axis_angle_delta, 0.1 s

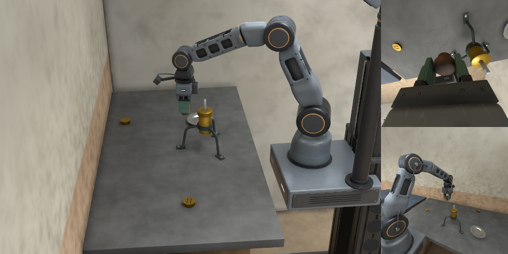R 493 -138 235, 1 1 -100, -14 -99 -1, 42. Base. Camera 558 1493 1069, -4 -87 -49, -100 7 -3

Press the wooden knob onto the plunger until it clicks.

position: -3.2 -3.9 1.1; rotation: -0.08 0.10 0.99 4.3; gripper: 2.9
base: 0.0 0.0 0.0
